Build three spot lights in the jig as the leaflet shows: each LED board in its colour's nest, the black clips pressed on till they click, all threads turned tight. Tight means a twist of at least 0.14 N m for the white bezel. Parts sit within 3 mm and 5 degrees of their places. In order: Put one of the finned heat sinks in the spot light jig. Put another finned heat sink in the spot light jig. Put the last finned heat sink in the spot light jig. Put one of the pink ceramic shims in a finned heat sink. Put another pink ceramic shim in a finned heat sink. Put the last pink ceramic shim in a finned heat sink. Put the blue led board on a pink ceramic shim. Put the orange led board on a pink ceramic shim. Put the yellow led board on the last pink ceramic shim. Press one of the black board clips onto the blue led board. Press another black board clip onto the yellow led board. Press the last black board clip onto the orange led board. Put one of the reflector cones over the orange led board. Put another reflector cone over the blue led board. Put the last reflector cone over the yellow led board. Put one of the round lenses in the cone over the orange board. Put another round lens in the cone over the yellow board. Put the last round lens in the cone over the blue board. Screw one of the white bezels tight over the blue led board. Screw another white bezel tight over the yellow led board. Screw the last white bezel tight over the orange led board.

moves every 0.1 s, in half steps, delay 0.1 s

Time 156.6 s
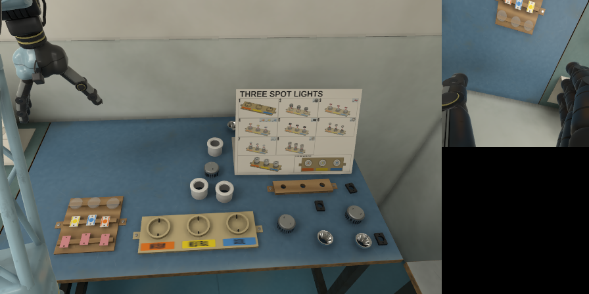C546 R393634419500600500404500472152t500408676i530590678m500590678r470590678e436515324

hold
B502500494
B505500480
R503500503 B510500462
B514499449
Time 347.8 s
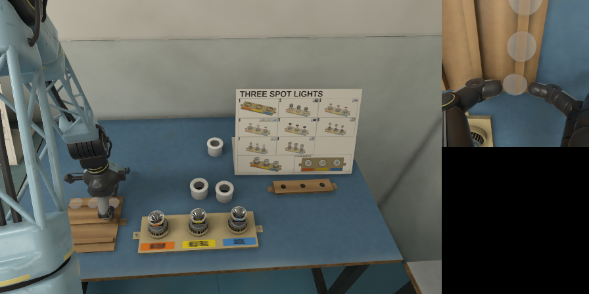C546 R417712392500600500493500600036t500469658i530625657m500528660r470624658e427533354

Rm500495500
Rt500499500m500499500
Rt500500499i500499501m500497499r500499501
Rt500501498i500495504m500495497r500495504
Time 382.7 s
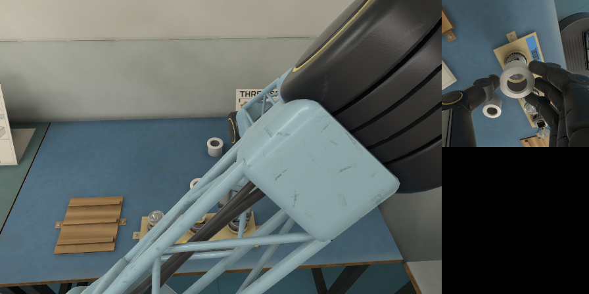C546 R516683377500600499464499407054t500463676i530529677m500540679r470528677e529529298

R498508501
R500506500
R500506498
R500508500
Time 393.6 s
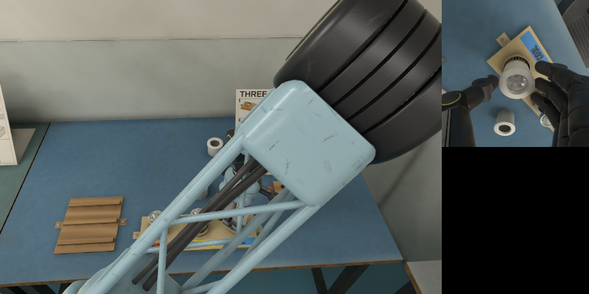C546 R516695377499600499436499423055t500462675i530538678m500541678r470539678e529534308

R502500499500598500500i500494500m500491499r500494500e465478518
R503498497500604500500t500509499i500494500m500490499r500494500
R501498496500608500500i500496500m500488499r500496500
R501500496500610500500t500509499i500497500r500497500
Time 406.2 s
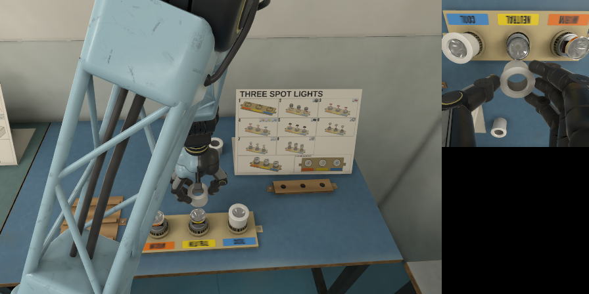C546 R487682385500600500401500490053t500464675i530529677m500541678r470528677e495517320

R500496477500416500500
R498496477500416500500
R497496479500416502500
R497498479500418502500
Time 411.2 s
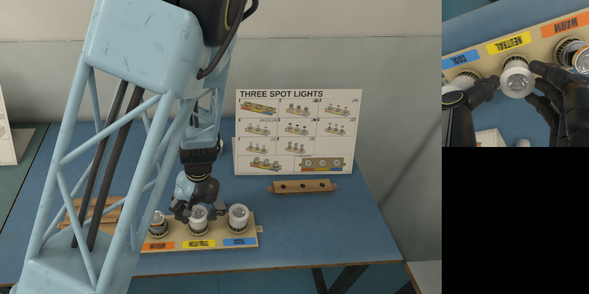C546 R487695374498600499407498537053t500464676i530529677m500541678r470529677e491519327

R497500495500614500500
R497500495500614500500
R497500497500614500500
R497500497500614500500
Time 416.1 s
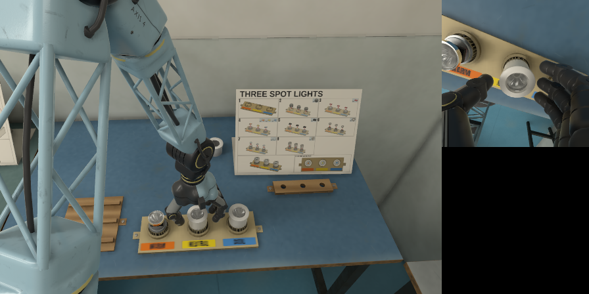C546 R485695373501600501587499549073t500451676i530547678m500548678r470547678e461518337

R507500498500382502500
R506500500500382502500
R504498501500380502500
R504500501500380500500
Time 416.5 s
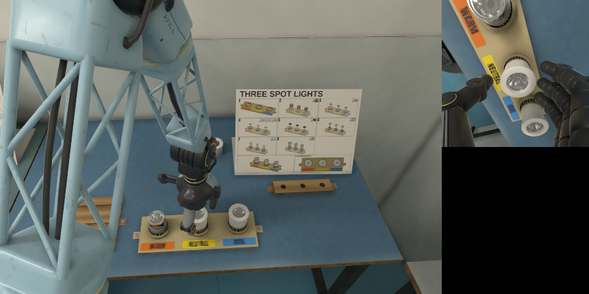C546 R486695372499600501519500598073t500451676i530547678m500548678r470547678e472517334

R506500501500382500500
R503500503500382502500
R503500503500382502500
R503500503500382500500
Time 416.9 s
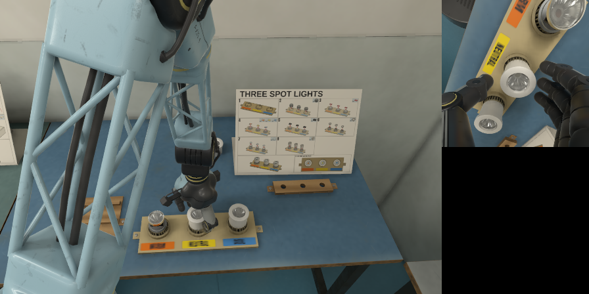C546 R487695373498600499438499578073t500451676i530547678m500548678r470547678e482518330

R501500504500382500500
R499500506500382500500
R501500504500382500500
R497500503500382500500
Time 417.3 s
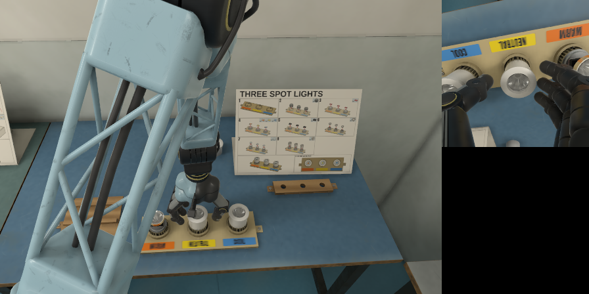C546 R487695374499600498400499504073t500451676i530547678m500548678r470547678e492520327

R497502503500384500500
R497502503500388502500
R498500501500390502500e558520484
R496500501500398500500
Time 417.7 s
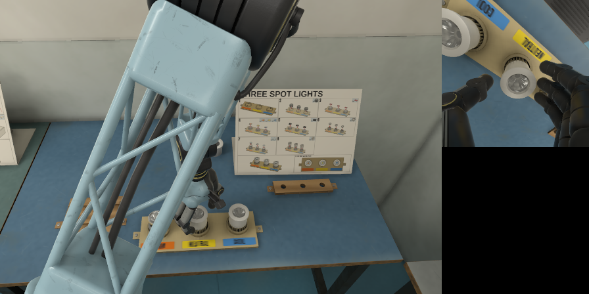C546 R487695374500600498430498429073t500451676i530547678m500548678r470547678e502523324

R496500499500418500500
R496500499500442500500
R500500500500472500500
R500500500500492500500
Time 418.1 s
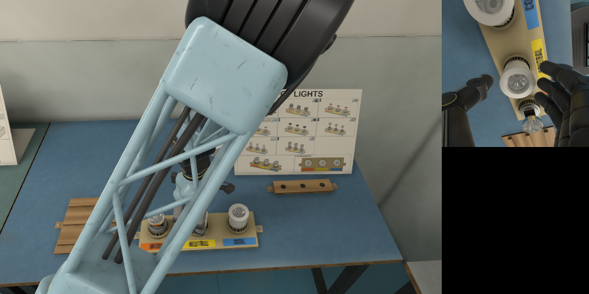C546 R486695374501600498476499403073t500451676i530547678m500548678r470547678e510526322

hold
hold
R500500500500502500500t500502500i500498500m500498500r500498500
Rt500506500i500494500m500494500r500494500
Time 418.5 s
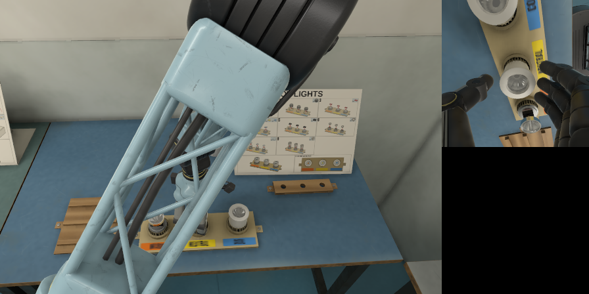C546 R486695374501600498477499403073t500451676i530547678m500547678r470547678e510526322

R500500500500504500500t500509500i500491500m500491500r500491500
R500500498500506500500t500512500i500489500m500489500r500489500
R500500500500510500500t500501500i500499500m500499500r500499500
R500500500500520500500t500502499i500501500m500500499r500501500
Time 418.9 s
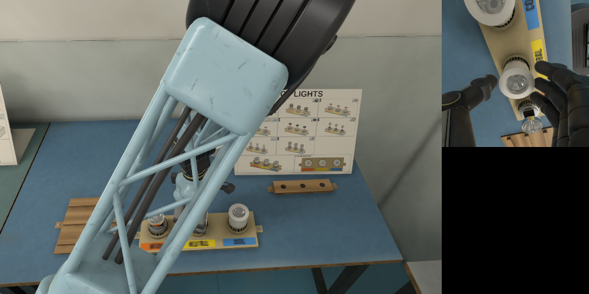C546 R486695374501600498474498403057t500460676i530538678m500540678r470537678e510526322

R502500500500544500500t500505498i500501499m500498499r500500499
R502500500500570500500t500509498i500497499m500495499r500497499
R502498500502592500500e467486508
R502500499500608500500t500509498i500493499m500490499r500494499
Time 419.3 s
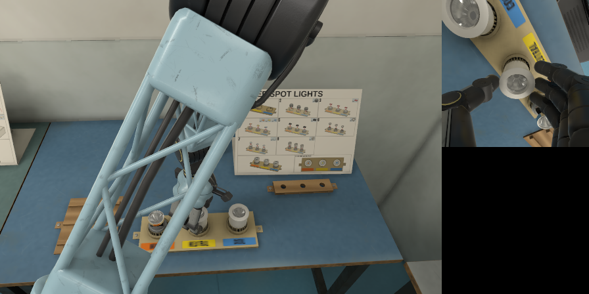C546 R486695375500600498440498420055t500463675i530538677m500541678r470537677e507524323

R503500497500616500500i500494500m500489499r500494500
R503498497500620500500t500509499
R501498494500620500500i500497500m500488499r500496500
R501500494500620500500t500509499i500497500m500487498
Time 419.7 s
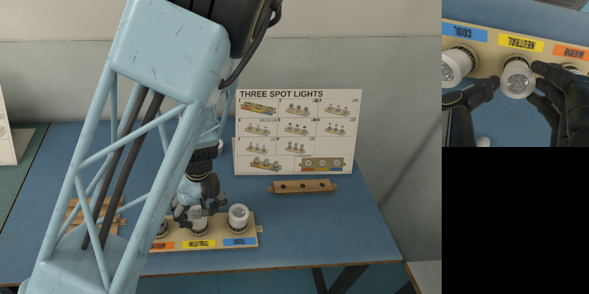C546 R487695374499600499400498491054t500464675i530532677m500541678r470531677e498521326

R501500496500620500500t500510498i500497500m500486498r500497500
R499500496500620500500m500485498
R499500496500620500500i500498500
R497500495500620500500
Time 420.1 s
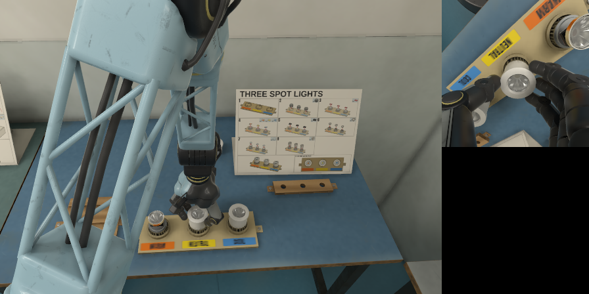C546 R487695373498600500429498570053t500465675i530529677m500542679r470529677e488519329

R497500497500620500500t500509498m500487498
R497500497500620500500t500508499i500499500
R496500499500620500500t500507499m500488498r500500499
R496500499500620500500i500501500
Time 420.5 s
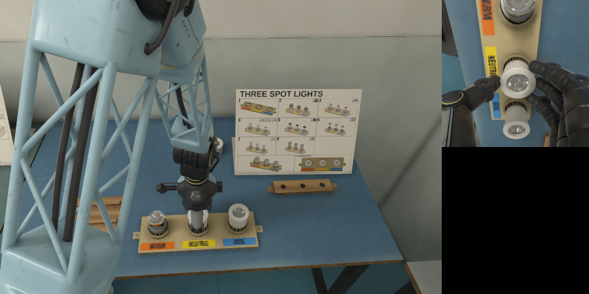C546 R486695372499600502508498600053t500465676i530529677m500542679r470529677e478517332

R496500499498620500500t500506498r500501500
R496500501500620500500t500506499
R493500502500618500500m500487498
R495500503500618500500t500508498i500499500r500499500
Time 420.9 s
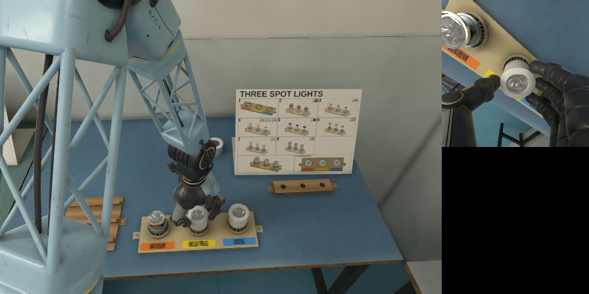C546 R486695373500600502581498559054t500464676i530530677m500541679r470530677e467517335

R497500503500620500500
R497502503500620500500m500486498
R497502503500618500500
R499500504498616500500m500488498
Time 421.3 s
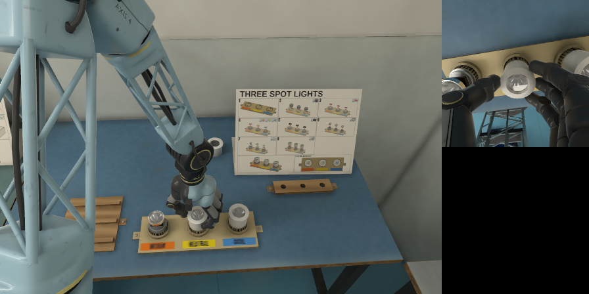C546 R485695373501600501597499476053t500464676i530530677m500541679r470529677e455519340

R499500504498612500500
R501502504500610500500
R501500502500600500500t500507499
R501500502500584500500m500487498
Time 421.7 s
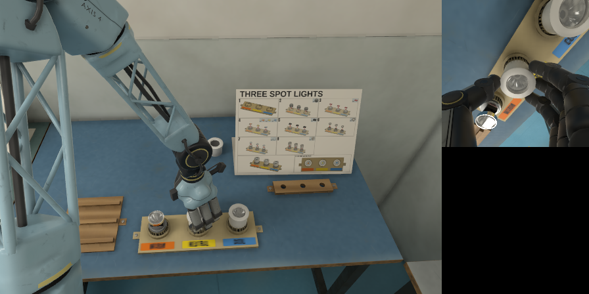C546 R485695374502600500550499413053t500464676i530530677m500541679r470529677e441522345

R500500502500566500500
R502502500500556500500
R502502500500548500500m500489498
R502502500500542500500t500506498i500501500r500501500
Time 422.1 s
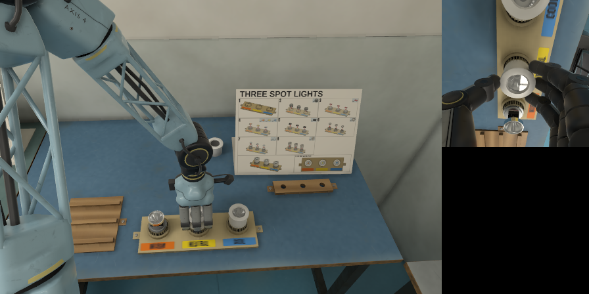C546 R486695374501600499505499400053t500464676i530529677m500541679r470529677e433526348

R502502500500530500500t500506499
R500500500
Rt500507499m500488498
Rt500508498i500499500m500487498r500499500
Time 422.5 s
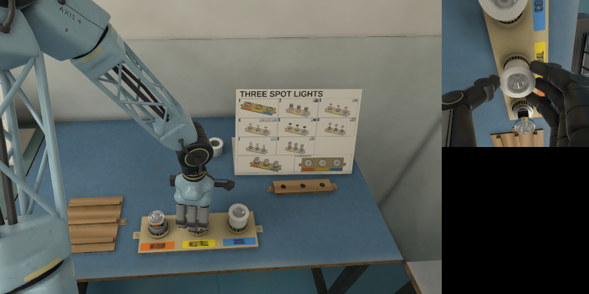C546 R486695374501600499488499401053t500464676i530530677m500541679r470530677e431528349

R500500500t500509498
R500500500500504500500t500513496i500496499m500485497r500496499
R500500500500510500500t500514496m500484497
R500500500500514500500
R500500500500516500500t500513497
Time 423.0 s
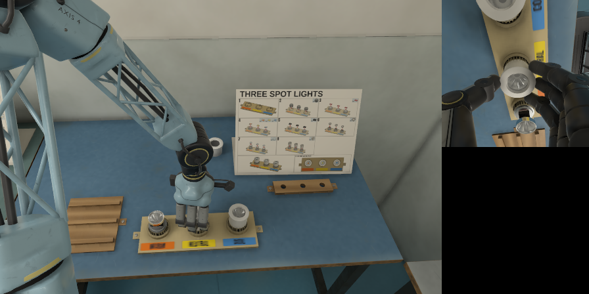C546 R486695375501600499484499401053t500465675i530529677m500541679r470527677e430528349

R500500500500514500500
R500500500500514500500
R500500500500510500500
hold
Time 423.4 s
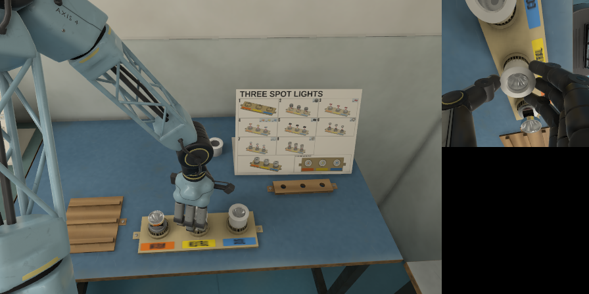C546 R486695375501600499475499403053t500465675i530529677m500541679r470527676e429528350

Rt500512497
hold
Rt500511497m500485497r500499500
Rt500505499i500499500m500493499r500500501
R500500500500504500500t500499500i500501500m500500501r500501500
Rm500501500
Ri500501500
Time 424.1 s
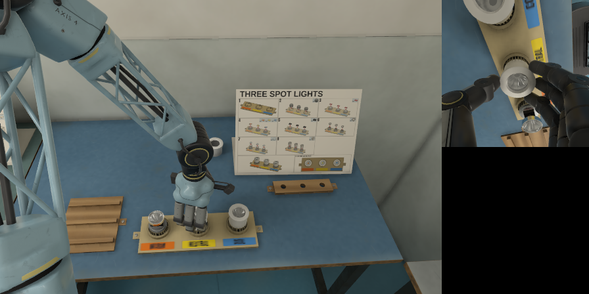C546 R486695375501600498474499403055t500463676i530530677m500542679r470528677e429529350

Rt500499500i500501500m500500499r500501500
Rt500498500i500502500m500501500r500502500
Rt500494500i500507500m500505500r500507500
Rt500490500i500515500m500509500r500514501
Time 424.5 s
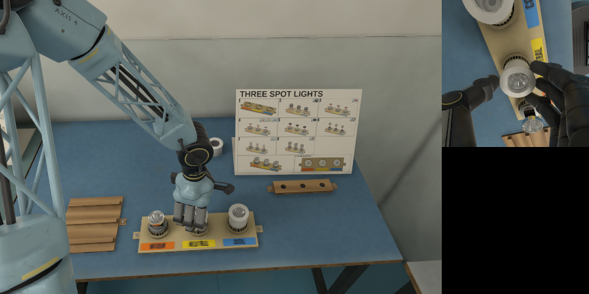C546 R486695375501600498473499404058t500462676i530532677m500543679r470529677e428529350

Rt500489500i500516500m500509499r500516501
Rt500492500i500511500m500505499
Ri500504500m500501499
Ri500501501m500499500r500503500
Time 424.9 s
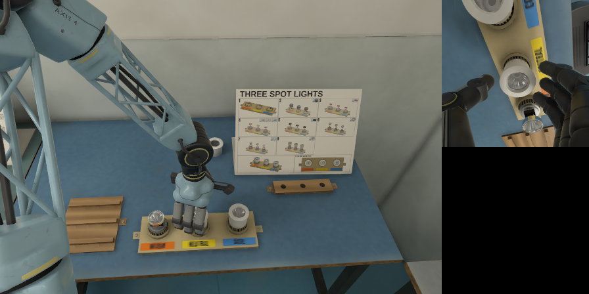C546 R486695375501600498473499404076t500452676i530547677m500552678r470545678e428529350

Rm500498500
Rm500497500
Rm500497500
R500494498m500497500
R500486498500498500500
R500478500
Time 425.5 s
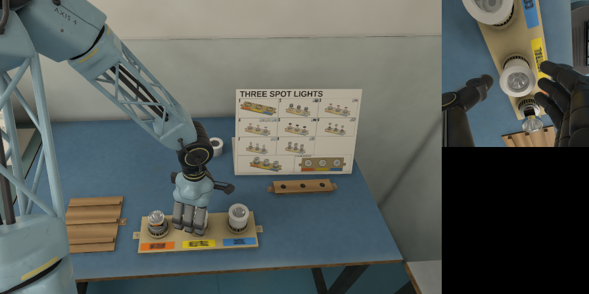C546 R486695374501600498473499404074t500451676i530547678m500548678r470546678e428529350

R500474502500498500500
R499472514500488500500
R496468534500472500500
R496474559500444500500
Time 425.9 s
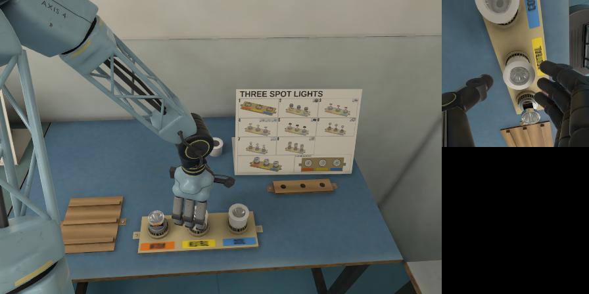C546 R486689376501600499480499402073t500451676i530547678m500548678r470546678e427526346

R493486579500418500500
R494498589500402502500
R496504592500396502500
R498506592500396502500
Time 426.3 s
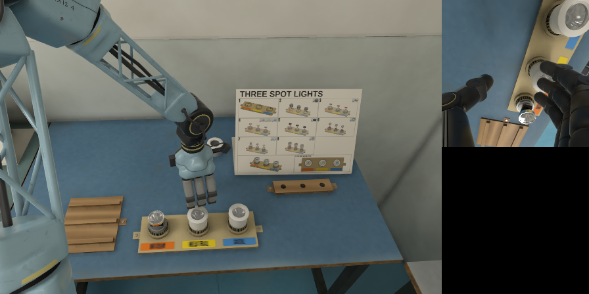C546 R484687392501600498538498408073t500451676i530547678m500548678r470546678e429526346

R502508591501396502500
R506510592501396502500
R508510591501396502500
R507512588502396500500
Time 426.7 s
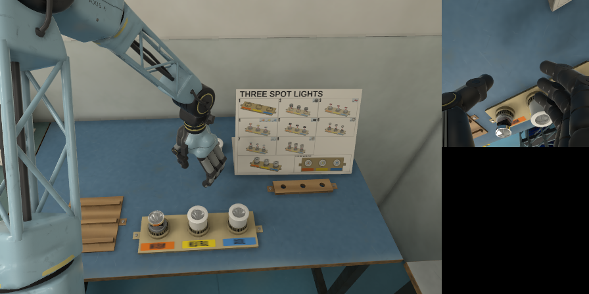C546 R485689411501600498591499459073t500451676i530547678m500548678r470546678e438530353

R509512589502396500500
R511514589501398502500
R510514591501398502500
R511514589501396502500
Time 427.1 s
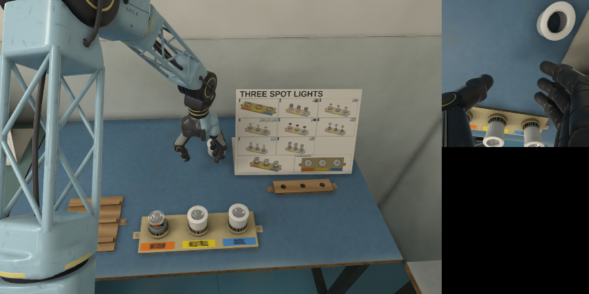C546 R487691430501600498595500532073t500451676i530547678m500548678r470546678e448536360

R513514588502396500500
R523516582502412500500
R531520574502436500500
R536518554502464500500
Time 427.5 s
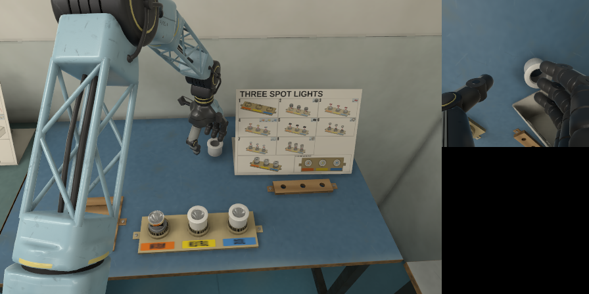C546 R490695448501600499553500585073t500451676i530547678m500548678r470546678e460545367

R537516532502486500500
R532512514
R519508505
R510504502
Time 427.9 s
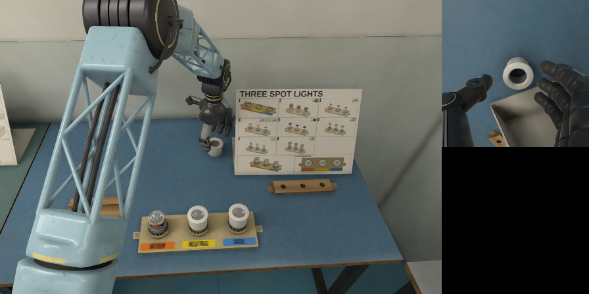C546 R497698454501600499544500590073t500451676i530547678m500548678r470546678e467553371

hold
hold
hold
R496506499
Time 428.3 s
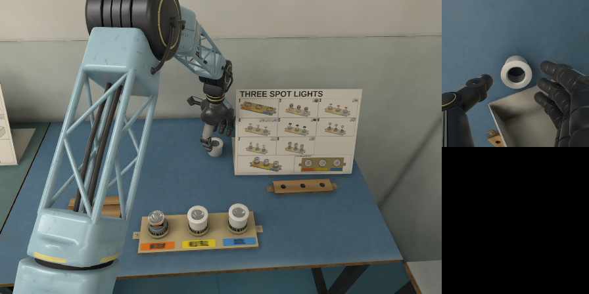C546 R498698454501600500544500590073t500451676i530547678m500548678r470546678e468553372

R496512499
R496522499
R500526500
R500524500
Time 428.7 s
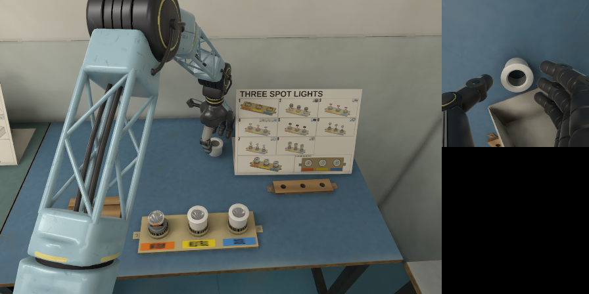C546 R497701454501600500544500590073t500451676i530547678m500548678r470546678e468554372

R500516500
R500508500
hold
hold
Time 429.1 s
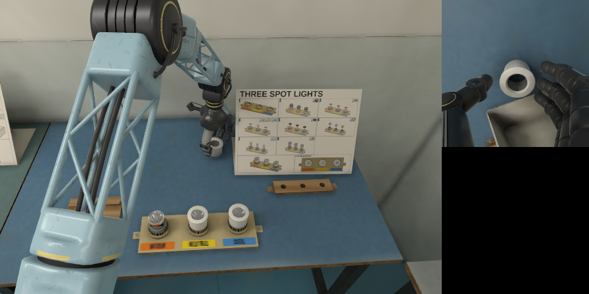C546 R497704454501600500544500590073t500451676i530547678m500548678r470546678e468557374

hold
Rt500502500i500498499m500498500r500498500
Rt500505500i500495499m500495500r500495500
Rt500509500i500492500m500492500r500491500
Rt500511500i500490500m500489500r500489500
Rt500502500i500499500m500499500r500500501
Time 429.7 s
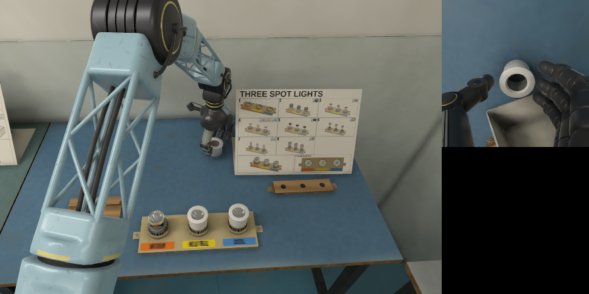C546 R497704454501600500544500590065t500455676i530543678m500544678r470542678e468557374

Rt500504500i500498500m500498500r500499500
Rt500507499i500497500m500496500r500497500
Rt500512498i500493499m500493499r500493499
hold
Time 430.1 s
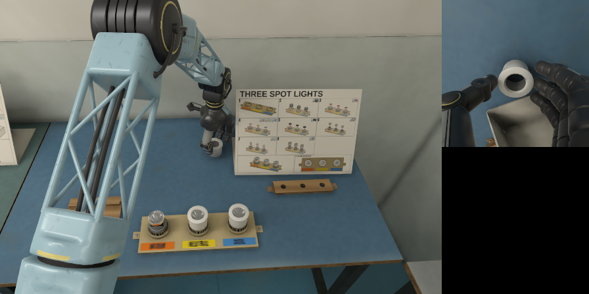C546 R497704454501600500544500590056t500460676i530539678m500540678r470538678e468557374

Rt500511498i500494499m500490498r500494499
Rm500488498
Ri500497500m500487498r500496499
Rt500510498i500498500
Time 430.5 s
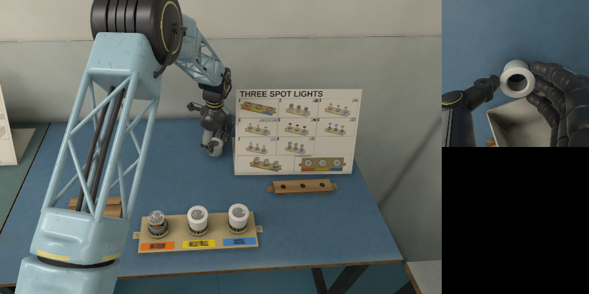C546 R497704454501600500544500590053t500464675i530531677m500541678r470531677e468557374

R500498500i500498500m500486498r500498500
R500488500
R499476498501496502500
R490466481500476502500
R483466461500454500500
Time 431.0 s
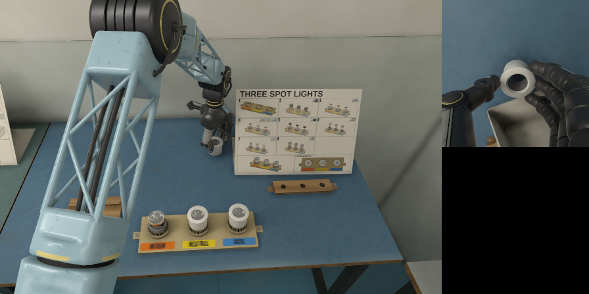C546 R497702454500600500543500590053t500464675i530530677m500541678r470529677e468555373

R472472446500434500500
R468478438500420500500
R467482434498414500500
R466484432498412500500
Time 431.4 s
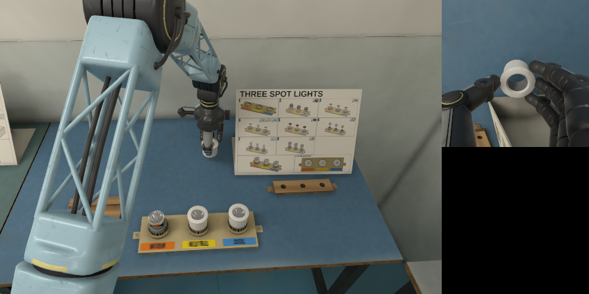C546 R492696444500600501501499600053t500464675i530530677m500541678r470529677e471545365

R466482432498412501500
R468484432498414501500
R467484434498414500500
R465486434500414500500
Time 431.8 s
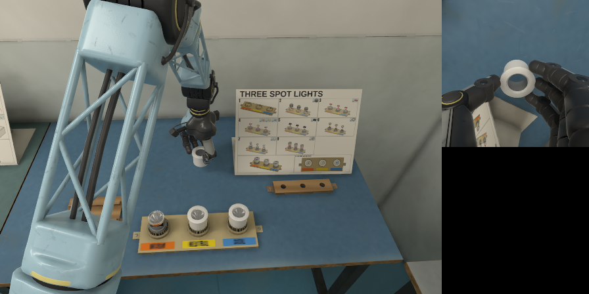C546 R485693430500600500442500581053t500464675i530530677m500541678r470529677e476535355

R466484432500414502500
R468484432498414501500
R468484432498412500500
R465484434500414500500
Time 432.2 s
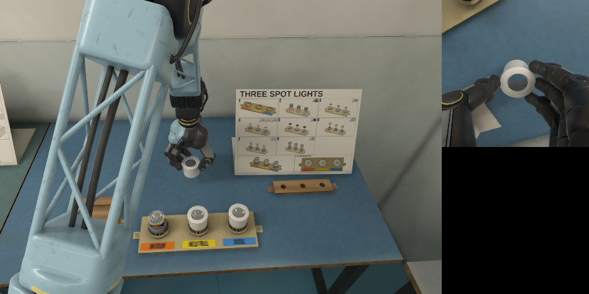C546 R478690416500600501405499532053t500464675i530530677m500541678r470529677e481528346

R468486432500414502500
R468486432498414501500
R467486434498414500500
R465484434500414500500
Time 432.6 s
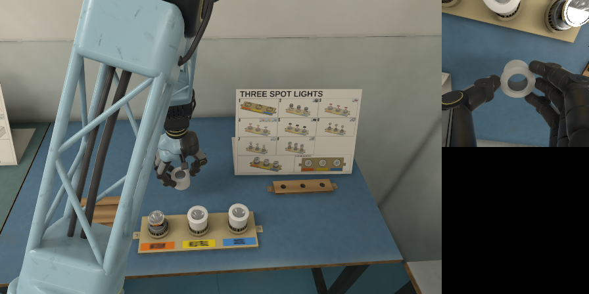C546 R471687402499600500405500470053t500464675i530530677m500541678r470529677e485522336

R466484432500414500500
R468484432500414502500
R465486434498412501500
R467486434498414500500
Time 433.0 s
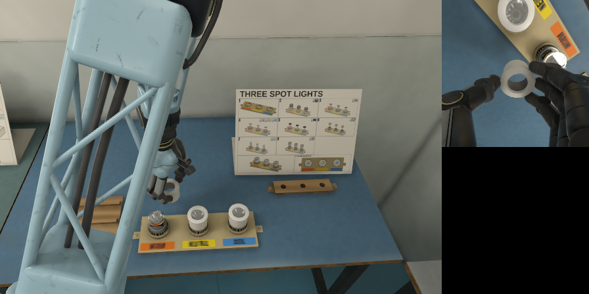C546 R464683388499600501441500419053t500464675i530530677m500541678r470529677e487518327

R469490441500424500500
R473492450500436502500
R481496462498452501500
R488500472498466500500
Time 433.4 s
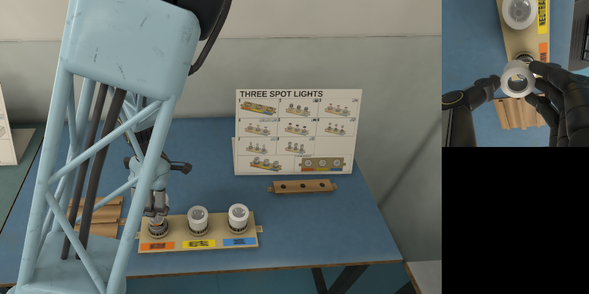C546 R458681376499600501492501400053t500464675i530530677m500541678r470529677e489514320

R492506484500482500500
R496510491
R499510496
R498506500
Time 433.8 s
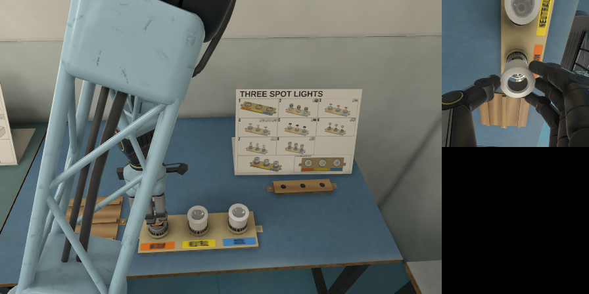C546 R456682372499600500509500400053t500464675i530530677m500541678r470529677e490514319

hold
hold
hold
R500502500498500501500
R500506502494500500500
